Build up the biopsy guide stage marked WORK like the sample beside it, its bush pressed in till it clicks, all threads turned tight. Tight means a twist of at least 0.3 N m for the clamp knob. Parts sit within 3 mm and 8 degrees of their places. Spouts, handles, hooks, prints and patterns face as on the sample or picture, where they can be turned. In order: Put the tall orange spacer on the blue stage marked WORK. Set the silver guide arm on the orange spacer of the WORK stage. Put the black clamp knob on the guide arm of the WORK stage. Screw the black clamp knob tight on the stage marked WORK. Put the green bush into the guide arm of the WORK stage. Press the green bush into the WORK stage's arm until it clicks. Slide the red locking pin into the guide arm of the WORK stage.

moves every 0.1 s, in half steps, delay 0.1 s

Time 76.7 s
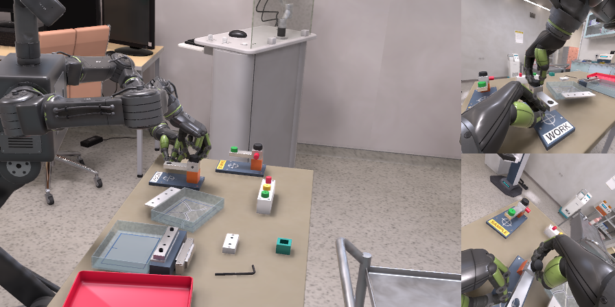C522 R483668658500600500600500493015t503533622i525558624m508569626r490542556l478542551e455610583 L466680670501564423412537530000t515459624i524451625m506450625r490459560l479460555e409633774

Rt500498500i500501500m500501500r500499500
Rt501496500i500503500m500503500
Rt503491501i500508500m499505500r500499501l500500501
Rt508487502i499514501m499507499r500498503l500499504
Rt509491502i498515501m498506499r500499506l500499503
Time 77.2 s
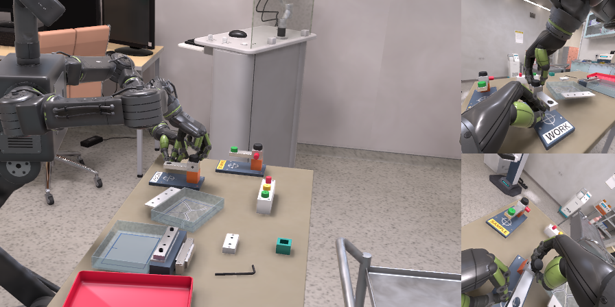C522 R483668658500600500600500492023t503529622i527562624m508573626r490542557l478542551e455610583 L466680670501564423412537530000t515459624i524450625m506450625r490459560l479460555e409633774

Rt509495502i498513501m499500500l501498505
Ri498503500m499496500r500500503l500500503
R498498502t503500500i499498500r500500502l500500503
R498492500t502500500r500500502l500500502 L498498502t500497499
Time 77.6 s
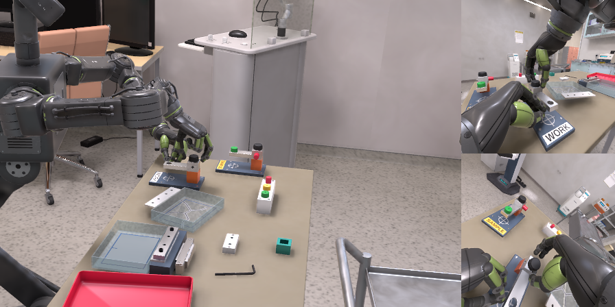C522 R483668656500600499600500491041t513520624i525577625m507576626r490540562l478540556e455610583 L466680669501564424412537530000t515459624i524452625m506450625r490459560l479460555e408634774

R498476498r500500502 L500496518
R505462493t501500500r500500502 L505486541
R525460479r500500502l501500501 L506464561t501496499
R549470462500502500500 L504446575504502499500
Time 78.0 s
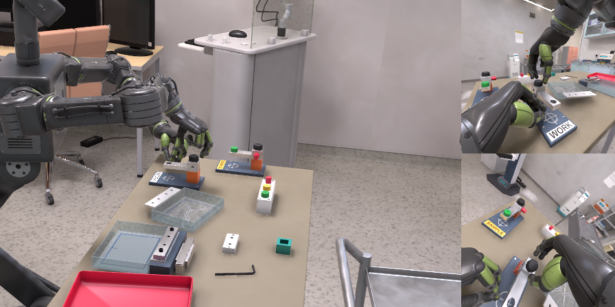C522 R484664656500600500600500491039t515520624i524574625m506574625r490540565l478540558e454608583 L467679674501564424412537530000t515459624i524450625m506450625r490459560l479460555e404636776

R570484447502504500500 L493442582514504498500
R581498438502504500500l500499501 L484446587525504497500
R583506436500504500500e492510469 L478450588529506498500e439444522
R581510438e495508479 L474454589533508498500
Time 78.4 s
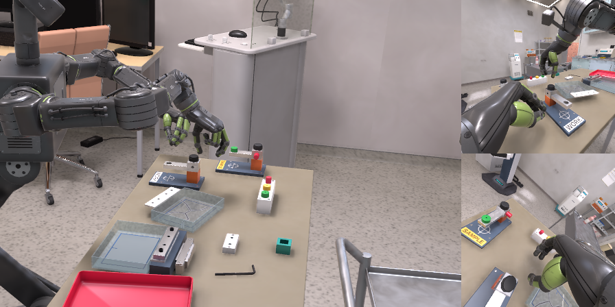C522 R498661647499600500599501489038t515520624i524574625m506574625r490540566l479540559e453609575 L466669692501571430413535535000t515458624i524450625m506450625r490459560l479460555e389630783

R581512440500502498500 L474456591533508498500
R581518438500504498500 L474458591533506498500
R581518438 L474458589533506496500
R579516440500504498500 L474458589535508497500
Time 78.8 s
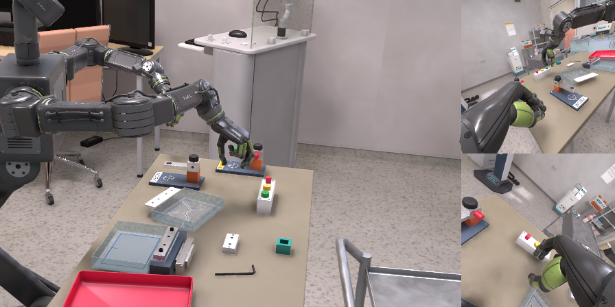C522 R515664634499600500599501487038t515520624i524574625m506574625r490540566l479539560e452612571 L461660712499586448416527546000t515458624i524450625m506450625r490459560l479460555e376623786

R576516444 L474458589534508499500
R567514450500502498500 L474456589533506498500
R549510462500502498500e508508515 L476458592533506498500
R531504476 L474458589534508499500
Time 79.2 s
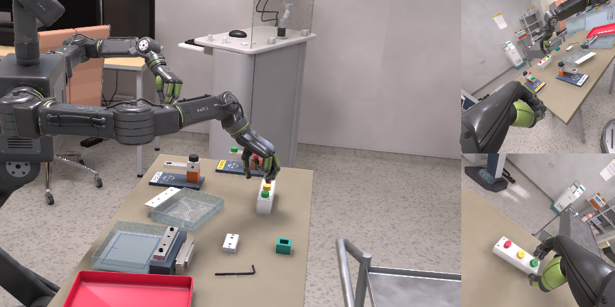C522 R532668622499600500599501485038t515520624i524574625m506574625r490540566l479539560e452616572 L455652733499596471418516555000t515458624i524450625m506450625r490459560l479460555e367621786

R514500488 L474460585533508498500
R501500494500502500500 L478464576529506498500
L484472556522504499500
L489480535516504498500
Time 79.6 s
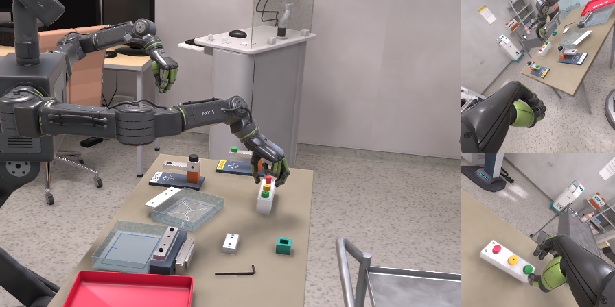C522 R536669618500600500599500484038t515520624i524574625m506574625r490540566l479539560e453616573 L450644753499600493421504562000t515458624i524450625m506450625r490459560l479460555e363621786

L494490515
hold
hold
hold
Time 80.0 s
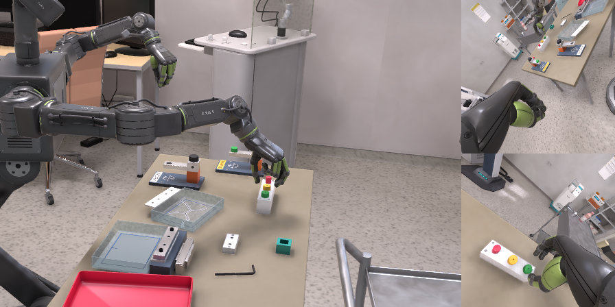C522 R536669618500600500599500483038t515520624i524574625m506574625r490540566l479539560e453616573 L448642758500600500422500563000t515458624i524450625m506450625r490459560l479460555e363620786

hold
R498510498
R496522497
R496530497
R498528498
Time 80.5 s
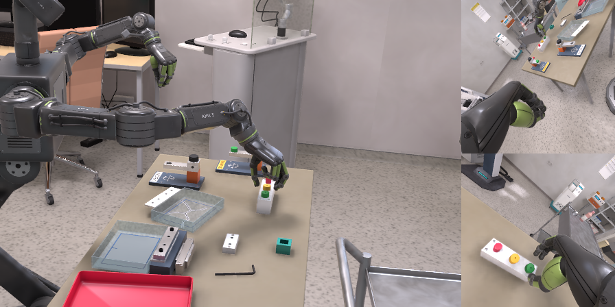C522 R536672618500600500599500483038t515520624i524574625m506574625r490540566l479539560e453618573 L448642758500600500422500563000t515458624i524450625m506450625r490459560l479460555e363620786

R498526498
R498520498
R498512498
hold
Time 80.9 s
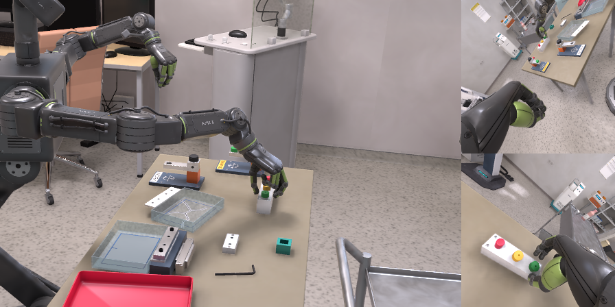C522 R536677618500600500599500483038t515520624i524574625m506574625r490540566l479539560e453621573 L449642758500600500422500563000t515458624i524450625m506450625r490459560l479460555e363620786

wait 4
R498496498
hold
R498496498
hold
hold
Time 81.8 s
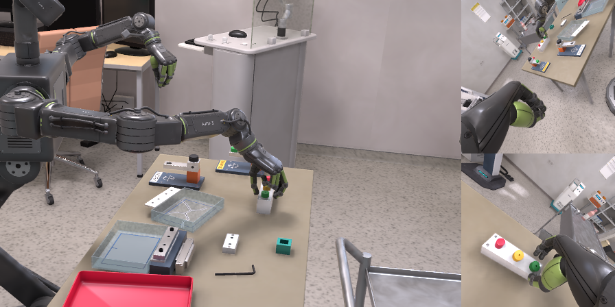C522 R536677618500600500599500483038t515520624i524574625m506574625r490540566l479539560e453621573 L448642758500600500422500563000t515458624i524450625m506450625r490459560l479460555e363620786

Rt500504500i500496500m500495500
hold
Rt500504500i500496500m500495500
Rt500504500i500496500m500494500
Ri500496500m500495500
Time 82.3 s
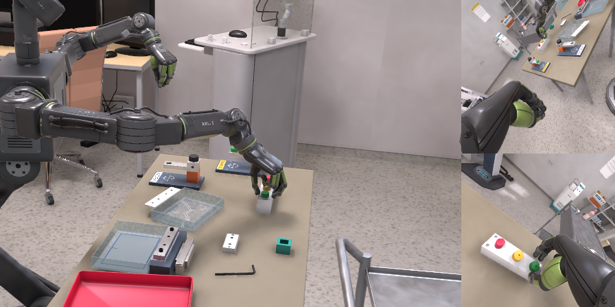C522 R536677618500600500599500483030t515524624i524570625m506569625r490540566l479539560e453621573 L448642758500600500422500563000t515458624i524450625m506450625r490459560l479460555e363620786

Rt500504500i500496500m500494500
Rt500504500i500496500m500494500
Rt500504500i500496500m500494500
Rt500499500i500496500m500494500
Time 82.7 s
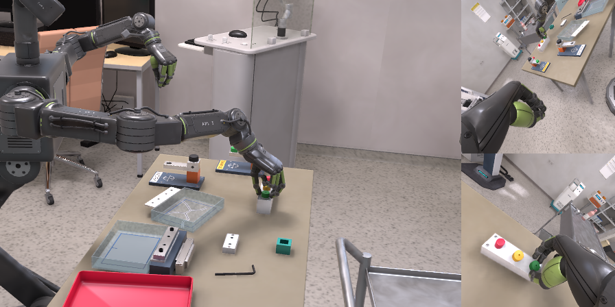C522 R536677618500600500599500483021t515528624i524565625m506562626r490540566l479539560e453621573 L448642758500600500422500563000t515458624i524450625m506450625r490459560l479460555e363620786

Ri500496500m500499499
Ri500496500
Ri500495500
Ri500495500
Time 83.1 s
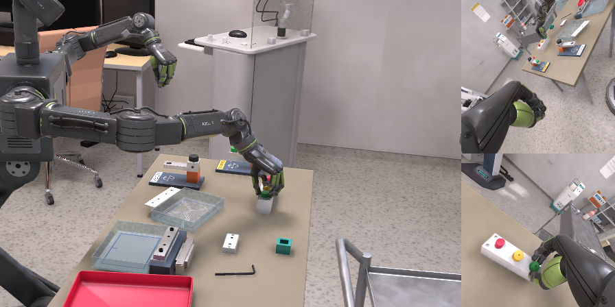C522 R536677618500600500599500483019t515526625i524560625m506560625r490540566l479539560e453621573 L448642758500600500422500563000t515458624i524450625m506450625r490459560l479460555e363620786

Rt500503500i499500500
Rt501510498i499498499m500497499r500500499l500500499
Rt501513497i499497498m500496498r500500497l501500497
R498488498i499494498m500495498
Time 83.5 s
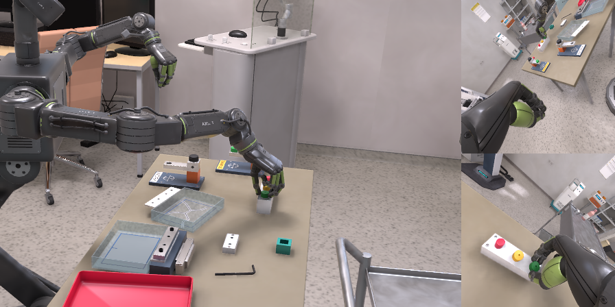C522 R536677618500600500599500483017t515527625i524559626m506560625r490540566l479539560e453621573 L448642758500600500422500563000t515458624i524450625m506450625r490459560l479460555e363620786

R498468498t501512497i499493498m499494498r500500497l501501497
R487448504t501514496i498492497m499493497r500500497l501500497e497472496
R468436514r500500497e493464489
R444440529t501515496i498492497m500492497r500500497l500500498e490462485
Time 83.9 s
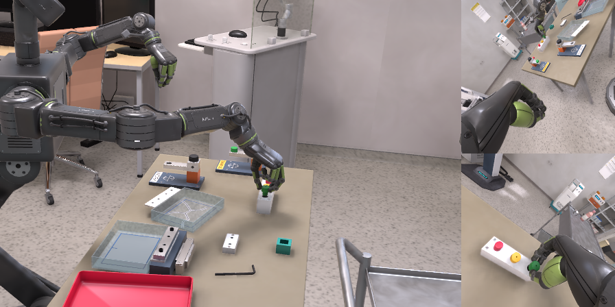C522 R535672619500600500599500483015t515529624i524558625m506559625r490540562l479539556e453618572 L449642758500600500422500563000t515458624i524450625m506450625r490459560l479460555e363620786

R422458542500498500500r500500497l500500498
R409472548t502516495l500500498
R407474550t502519495i499491497m500492497r500501498l500501498
R404476552t502521494i498490497m499491496
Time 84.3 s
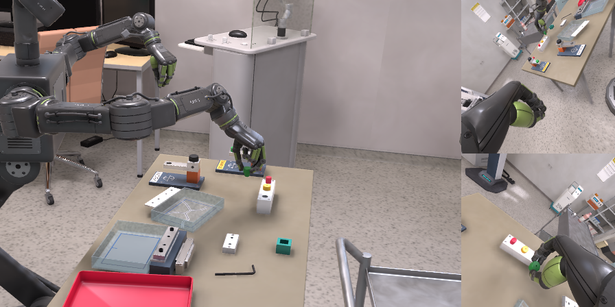C522 R520662627500600500599500484015t515529624i523558625m506559625r491540559l479539553e451612569 L448642758500600500422500563000t515458624i524450625m506450625r490459560l479460555e363621786

R404478552t502521493i498489496m499490495r499501499l500501499e499476508
R404480552m499489495r499501499l500501499e502472518
R402484554
R402492554
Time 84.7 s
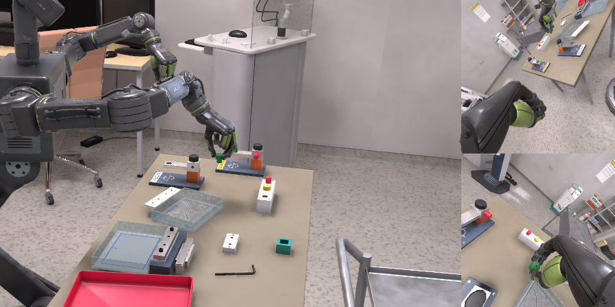C522 R501658639501600500599499484014t515529624i524558625m506559625r490541557l479541552e450607570 L449642758500600500422500563000t515458624i524450625m506450625r490459560l479460555e363621786

R402496554502500502500r500501499l500501499
R402498552
R402498552e511484556
R415512547e510490558
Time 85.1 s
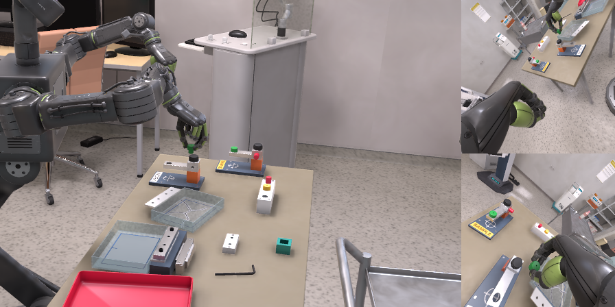C522 R480657651500600500599500484014t515529624i524558625m506559625r490542556l478542551e452604578 L448642758500600500422500563000t515458624i524450625m506450625r490459560l479460555e364621786

R435536536t501518495i498491497m500491496r500501499
R459552521t501520494i498490496m500490496
R481550506500500502500t501514496i499492497m500493497
R496534497
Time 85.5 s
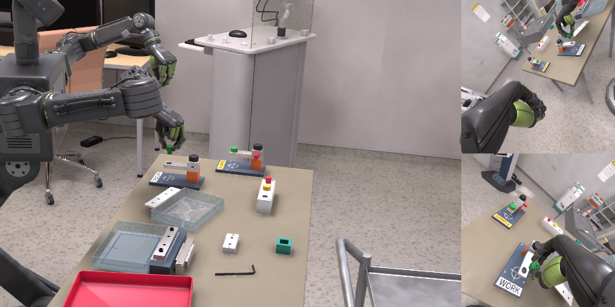C522 R466663659500600500599500484014t515529624i524558625m506559625r490543556l478542551e455606588 L448642758500600500422500563000t515458624i524450625m506450625r490459560l479460555e364621786

R498514498t501515496
hold
hold
hold
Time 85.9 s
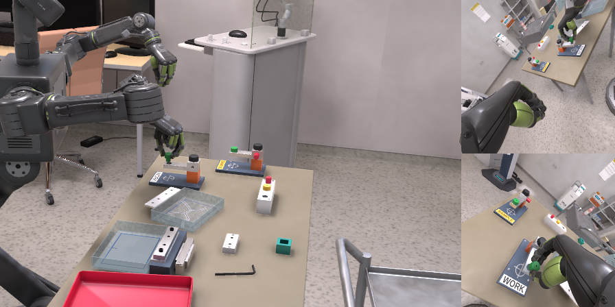C522 R465668659499600500599501484014t514529624i524557625m506559625r490543555l478542551e455608589 L449642758500600500422500563000t515458624i524450625m506450625r490459560l479460555e364621786

R500498498498500500500
R502500500496500499500
R502502500496500497500
R500502500496500497500 L498498498
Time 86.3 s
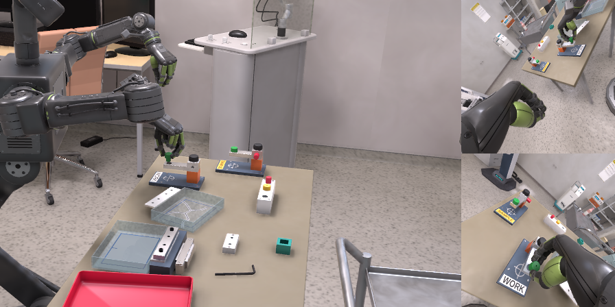C522 R466668659499600498599500484014t514529624i524557625m506559625r490543555l478542551e456608590 L448642758500600500422500563000t515458624i524450625m506450625r490459560l479460555e364621786

R498504500
R498506498
R498510498t503516496i498493498
R498510498
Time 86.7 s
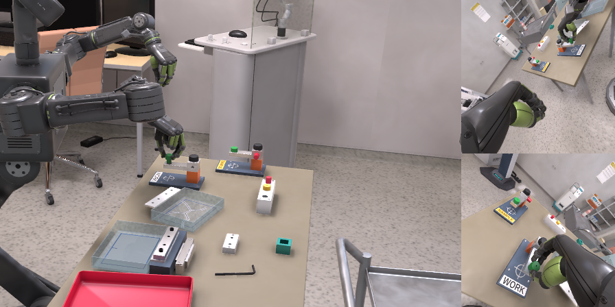C522 R466669659500600496599499484014t514529624i524557625m506559625r490543555l478542551e456609591 L448642758500600500422500563000t515458624i524450625m506450625r490459560l479460555e364621786

R498506498
hold
hold
R498498498
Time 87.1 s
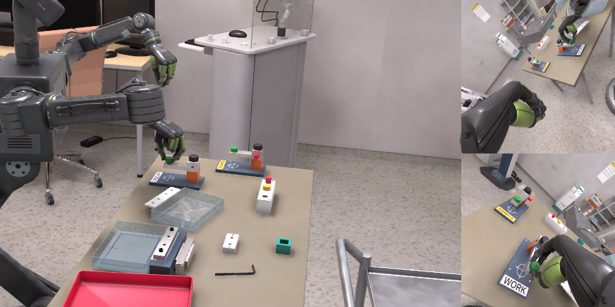C522 R466671659500600497599499484014t515529625i524558626m506559625r490543555l478542551e456610591 L449642758500600500422500563000t515458624i524450625m506450625r490459560l479460555e364621786

hold
R498502498
R498506498
hold
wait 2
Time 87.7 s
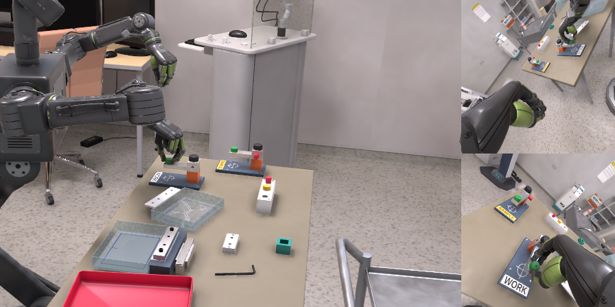C522 R466672659500600497599499484014t515529625i524558626m506559625r490543555l478542551e456610592 L449642758500600500422500563000t515458624i524450625m506450625r490459560l479460555e364621786

Rt500508498i499496498m500496498
Rt499500500i500499500m500499500
Rt500498500i500502500m500502500
Rt500496500i500504500m500504500
Rt501494500i500511500m500509500r500499502l500499501
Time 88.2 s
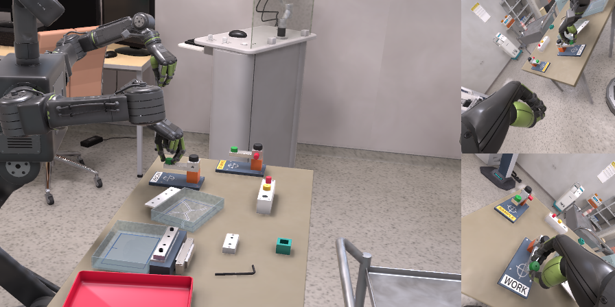C522 R466672659500600497599499484017t515527625i524559626m506560626r490543555l478542551e456610592 L449642758500600500422500563000t515458624i524450625m506450625r490459560l479460555e364621786

Rt500496500m500509500r500498506l501497503
Rt500501500i500506500m500505500r500499504l500499504
Rr500497504l500499503
R498492498r500499505l501499506
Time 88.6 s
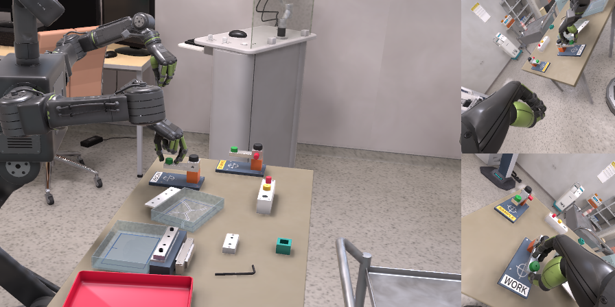C522 R466672659500600497599499484031t515523625i524569626m506569625r490541560l478540553e456610592 L449642758500600500422500563000t515458624i524450625m506450625r490459560l479460555e364621786

R498480498
R496474497502500500500
R494478497506500501500r500500502
R494486497r500500501e497486494
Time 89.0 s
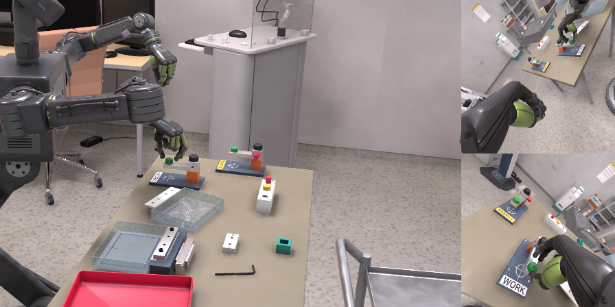C522 R466669659500600497599499484028t515525625i524569626m506569625r490540565l479539559e456609591 L449642758500600500422500563000t515458624i524450625m506450625r490459560l479460555e364621786

Re498488500
R498496498
hold
hold
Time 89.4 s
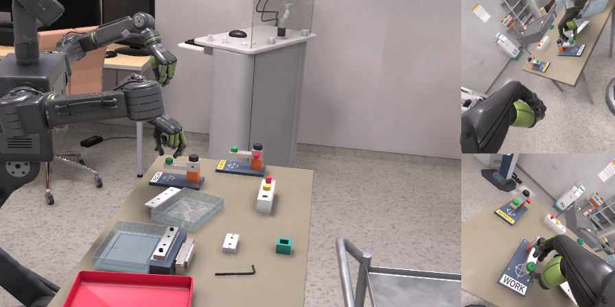C522 R465668659500600499599500484028t515525625i524569626m506569625r490540566l479539559e455607590 L449642758500600500422500563000t515458624i524450625m506450625r490459560l479460555e364621786

R498498498502500500500t500506500i499494500m500495500
hold
Rt500506500i500494500m500495500
Rt500506500i500494500m500495500
Rt500505500i500494500m500495500
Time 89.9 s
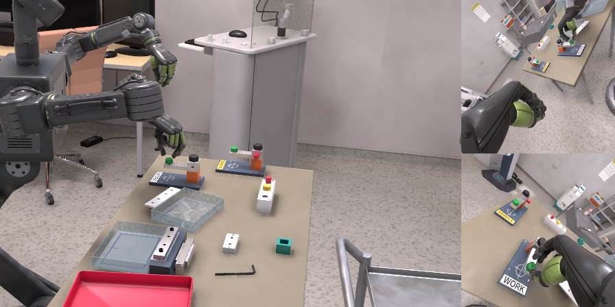C522 R465668659500600500599500484018t515531625i523563626m506564625r490540566l479539559e455607590 L448642758500600500422500563000t515458624i524450625m506450625r490459560l479460555e364621786

Rt500505500i500494500m500495500
Rt500506500i500494500m500495500
Rt500506500i500494500m500495500
Rt500506500i500494500m500495500
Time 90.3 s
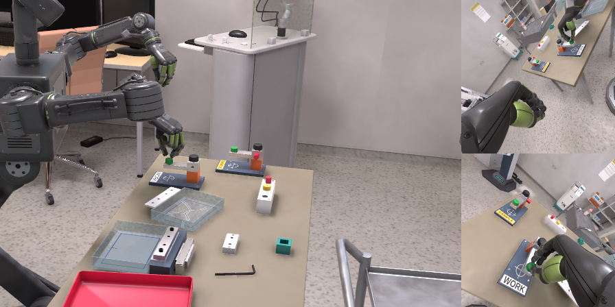C522 R465668659500600500599500484005t515537625i524556626m506558625r490540566l479539559e455607590 L449642758500600500422500563000t515458624i524450625m506450625r490459560l479460555e364621786

Rm500495500
R498504498t500506498i499496499m500498499
R498512498t501513495i498493497m500495497r500501498l500501498
R498518498t501518493i497491496m499493496r500500497l500500498
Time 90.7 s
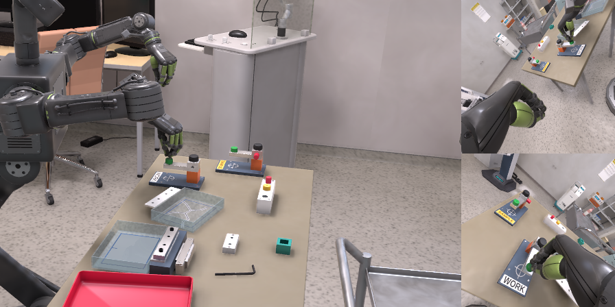C522 R465668659500600500599500484000t515542625i524551626m506552626r490540566l479539559e455608590 L448642758500600500422500563000t515458624i524450625m506450625r490459560l479460555e364621786

R498518498t502516494r500500497l501500497
R497520496t502514495i498493497m499495498r500500497l501501497
R497526496t504523489i497488495m500490495r500500497l501501497
R499530496t504527487i497486494m500488494r500500497
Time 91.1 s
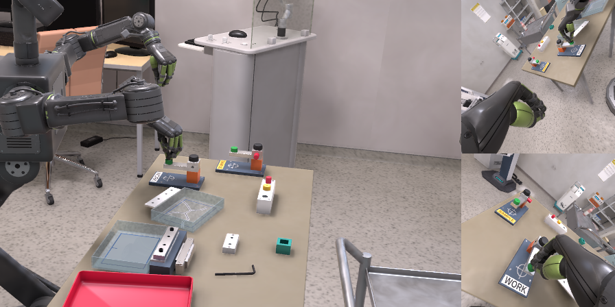C522 R465670660501600501599499484000t514545624i523550625m506551625r490540562l479539556e456609590 L448642758500600500422500563000t515458624i524450625m506450625r490459560l479460555e364620786

Rt504526487i497487494m499489494r500500497l500500498
R498530498t502518492i497492496m497493496l500500498
Rt501516494i496495498m497493497r500501498l500501499
Rt503523489i495490496m498489495l500501499
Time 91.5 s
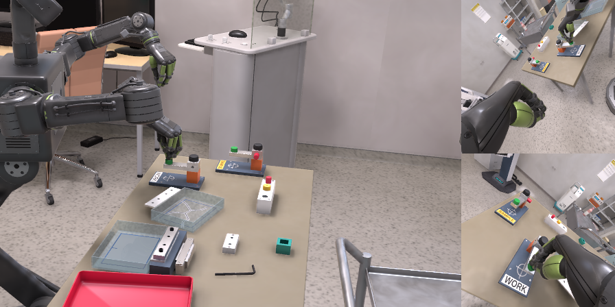C522 R465670660501600501599499484000t514546623i525548625m507551624r490540559l479540553e456609590 L448641758500600500422500563000t515458624i524450625m506450625r490459560l479460555e364621786

R501520494t505525487i496489494m499488493
R501500494t504521490i497491496m500490495r499501499l500501499
R501482492t505522489i497490495m501490494
R501464494t504524488i496488495m500489494r499501499
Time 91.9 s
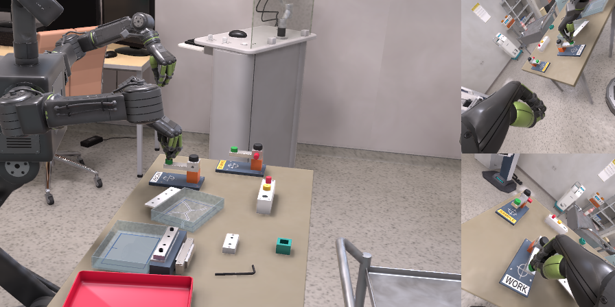C522 R465670660500600500599500484000t514547623i523548625m505551624r490541558l479541552e456609590 L448642758500600500422500563000t515458624i524450625m506450625r490459560l479460555e364621786

R499464496t503521489i497488494m499489494r500501499
R496480497t504523489i498487494r500501499
Rt505523488i498487493m501488493r500501499l500500499
Ri495490495
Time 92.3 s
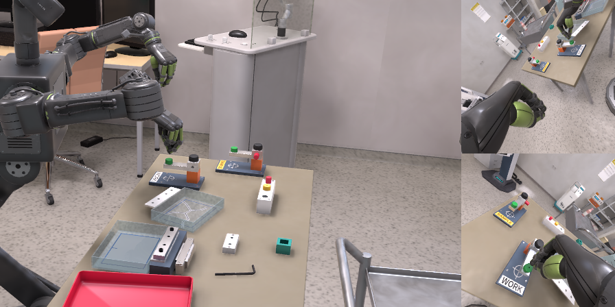C522 R465664659500600500599500484000t514548623i525548624m505551625r490542557l478542552e455606589 L448642758500600500422500563000t515458624i524450625m506450625r490459560l479460555e364621786

Rt503520490i495492496m499489494
Rt502514493i496495498m499492496r500501498l500501498
Rt502509495i499496498m500497498
Rt501502499i501504502m500495497
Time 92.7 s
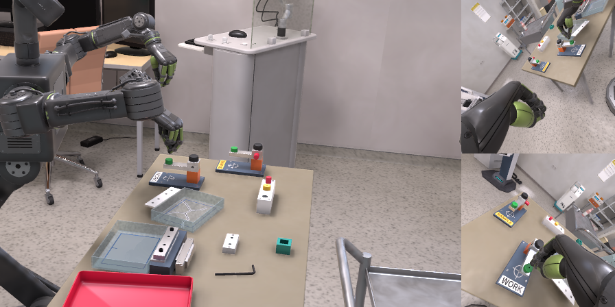C522 R466664659500600500599500484000t514550622i524548624m505552625r490543556l478542550e455606589 L449642758500600500422500563000t515458624i524450625m506450625r490459560l479460555e364621786

Rt499481504i501523505m499489484r500499501
Rt498464505i498543503m499488467l500500502
Rt497446501i493548498m498493457r500498506l501498504
Rt500459498i493535495m500502469r500498510l501498506
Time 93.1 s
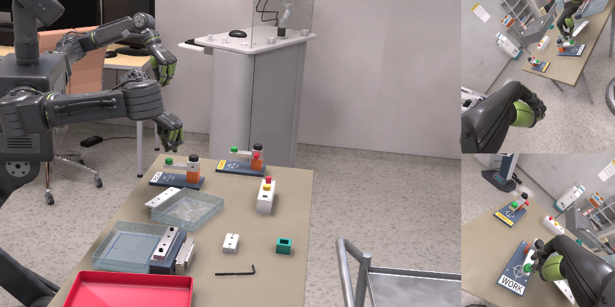C522 R465664659500600500599500484007t515534626i525569629m505542609r490542555l478543550e455606589 L448642758500600500422500563000t515458624i524450625m506450625r490459560l479460555e364621786

Rt502473496i495520495m501505485l501497507
Rt502486497i498510497m501503495
Ri497506498m501501497r500500502l500499504
Rr500500501
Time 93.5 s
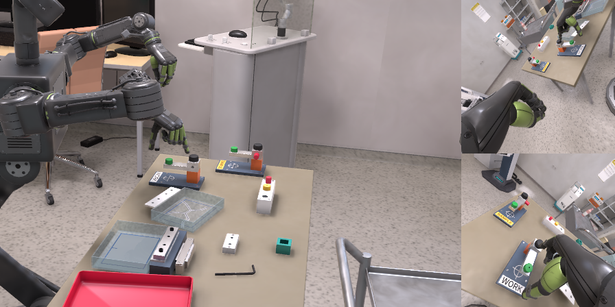C522 R465664659500600500599500484068t515491624i518603625m505545577r490540565l479539557e455606589 L448642758500600500422500563000t515458624i524450625m506450625r490459560l479460555e364621786

R498496498t500508501i498496501m501499498
R506484497496496501500t500512502i499489502
R519472494490492501500t500516501
R550476490484486500500t500513500i500487500m500499500
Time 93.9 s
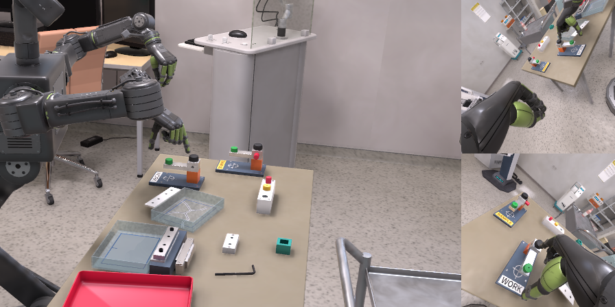C522 R466663659499600499599500485063t515494624i515601625m506545575r490540566l478539559e455606589 L449642758500600500422500563000t515458624i524450625m506450625r490459560l479460555e364621786

R581488485480482499500t500511500i500490500m500499500e496488497
R600496479478480499500t500513500i500490500e497490496
R604498476476480499500t500514500i500489500e500498502
R606500476476480499500t500512500i500490500e502502512
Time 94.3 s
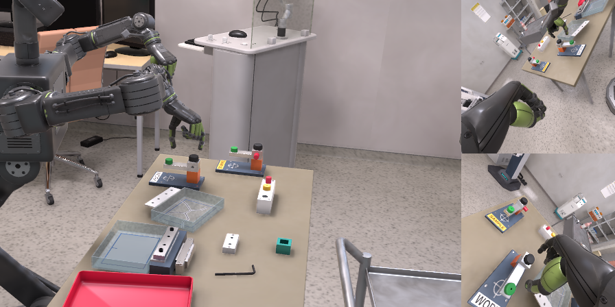C522 R481660656500599484600500497040t515510624i515586626m506544575r490540566l478539559e454603588 L449642758500600500422500563000t515458624i524450625m506450625r490459560l479460555e364621786

R606504480476478499500t500508500i500489500e504504519
R606508480476478495500t500501500i500497500m500500499e505510523
R604512478476480495500t501510498i501488498m500500497r500500498l501500499e505516525
R602516477477480493500t500501499i500495499m500500499r500499500l501500500e506520531
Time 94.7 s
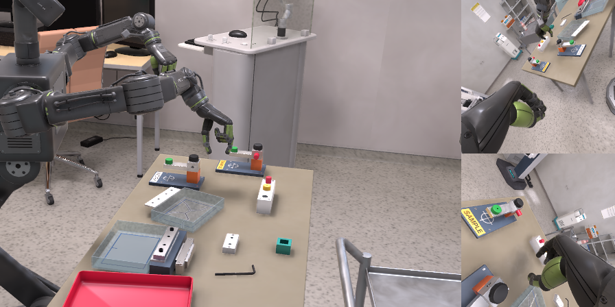C522 R505661651504594467599500512022t515521625i515574626m506543574r490540566l478539559e455604591 L449642758500600500422500563000t515458624i524450625m506450625r490459560l479460555e363620786

R602518479477478493500t501511498i501486497m500500499r500500499l500500499e505522535
R600518479479478491500t500501500i500498500m500500502r500500501l500500501
R591518480481480493500t499497501i499504501
R573514483483484494500
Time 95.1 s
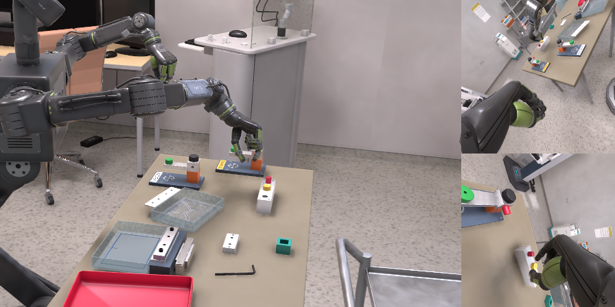C522 R527664646513587453596500527009t516529623i516563624m506543573r490540565l479539559e456608598 L449642758500600500422500563000t515458624i524450625m506450625r490459560l479460555e363621786

R550510489489488494500
R525504493495494495500
hold
hold
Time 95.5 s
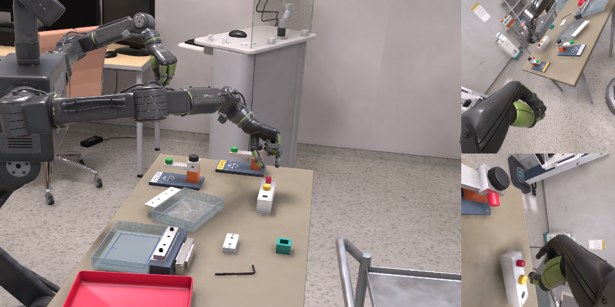C522 R539667643519582446594501535019t515523624i515571625m506543574r490540566l479539560e457613604 L449642758500600500422500563000t515458624i524450625m506450625r490459560l479460555e363621786

hold
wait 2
R498500500
hold
hold
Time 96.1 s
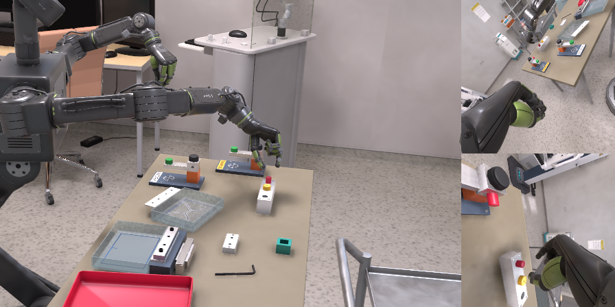C522 R539667643520582446594500535019t515523624i515571625m506543574r490540566l479539560e457613604 L449642758500600500422500563000t515458624i524450625m506450625r490459560l479460555e363621786

R496498497
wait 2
R497512496
R495524495
R495534495
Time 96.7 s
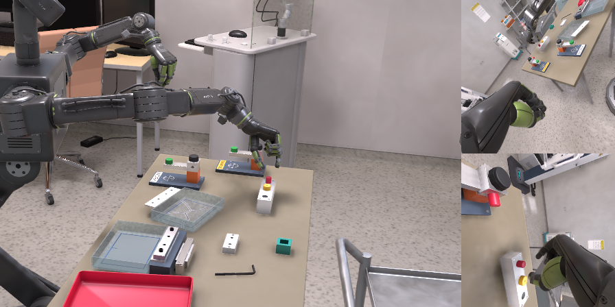C522 R539668643520582446594500535019t515523624i515571625m506543574r490540566l479539560e457614603 L448642758500600500422500563000t515458624i524450625m506450625r490459560l479460555e363621786

R497532496
R498530498
R498524498
R498512500e499502508
